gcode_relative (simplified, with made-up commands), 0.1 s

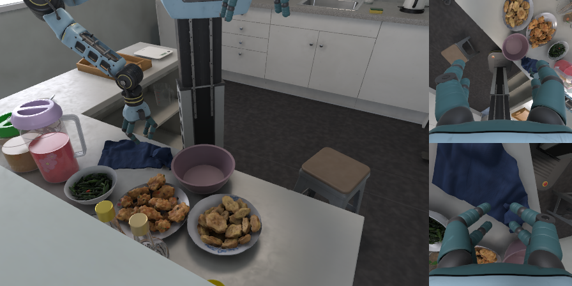R 259 -301 97, 0 1 -100, -37 93 0, 30, tips 19 -23 131, 19 23 131, -19 24 131, -19 -24 131. L 495 -5 535, 0 0 -100, 0 -100 0, 112, tips 19 66 131, 19 -66 131, -19 -66 131, -19 66 131. Camera 1120 -270 678, -77 21 -60, 27 96 -1

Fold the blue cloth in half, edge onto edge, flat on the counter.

T1 G91 G1 X-5.7 Y-11.8 Z-1.7 A0.0 B0.0 C-3.8 S29.6
